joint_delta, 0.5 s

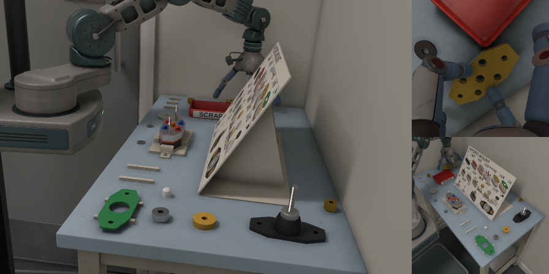R joints -62 38 54 59 0 67 -58, 603 354 43, 0 0 -100, 15 99 0, 38, tips 0 -29 156, 103 0 153, 0 28 156, -104 0 152. Torso joints 595. Base. Camera 395 -987 430, 6 93 -37, 100 -3 7

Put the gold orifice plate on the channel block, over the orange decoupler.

R435593384578491543571485t500513494i495500502m500479490r505500503 B500500500
